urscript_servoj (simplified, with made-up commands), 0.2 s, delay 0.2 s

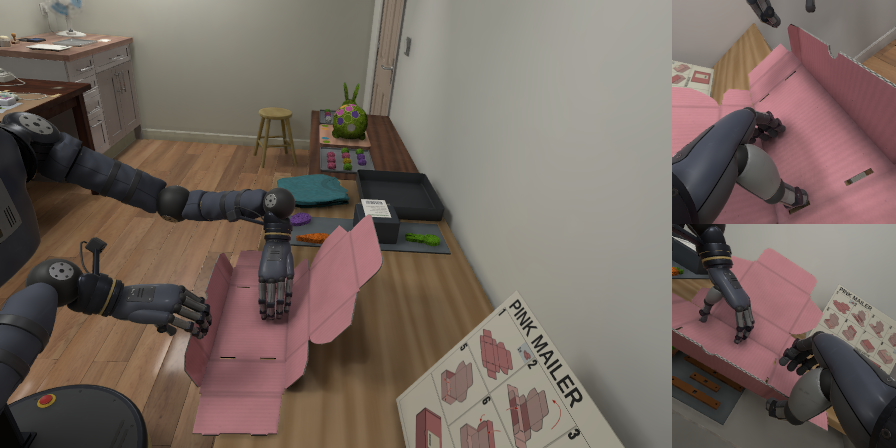R joints 57 48 -73 140 13 -80 83, 469 -93 873, 35 21 -91, 92 7 37, 48, tips 15 15 124, 21 78 125, 4 78 125, -13 79 121, -28 81 109. L joints 55 16 -36 67 73 -88 -59, 602 74 796, 2 -2 -100, 0 100 -2, 85, tips 15 3 124, 21 -97 125, 4 -97 125, -12 -98 122, -28 -97 106. Torso joints 581. Base. Camera 670 -665 1428, 8 86 -50, 100 -4 8
right: servoj([0.9949, 0.8441, -1.2733, 2.4399, 0.2287, -1.4049, 1.4435])
right: rq_move(128)
right: set_thumb([0.015, 0.015, 0.124])
right: set_index([0.021, 0.078, 0.125])
right: set_middle([0.004, 0.078, 0.125])
right: set_ring([-0.013, 0.079, 0.121])
right: set_little([-0.028, 0.081, 0.109])
left: servoj([0.9552, 0.2726, -0.6334, 1.1685, 1.2744, -1.5439, -1.0380])
left: rq_move(29)
left: set_thumb([0.015, 0.003, 0.124])
left: set_index([0.021, -0.097, 0.125])
left: set_middle([0.004, -0.097, 0.125])
left: set_ring([-0.012, -0.098, 0.122])
left: set_little([-0.028, -0.097, 0.106])
set_torso([0.581])
set_base([0.000, 0.000, 0.0000])

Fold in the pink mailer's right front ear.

right: servoj([0.8416, 1.0798, -1.2066, 2.4728, 0.1998, -1.1060, 1.6279])
right: rq_move(126)
right: set_ring([-0.012, 0.078, 0.122])
right: set_little([-0.028, 0.080, 0.109])
left: servoj([0.9574, 0.2629, -0.6582, 1.1409, 1.2520, -1.5498, -1.0400])
left: set_index([0.022, -0.097, 0.125])
left: set_middle([0.004, -0.097, 0.126])
left: set_little([-0.028, -0.098, 0.107])
set_base([0.000, 0.000, -0.0001])
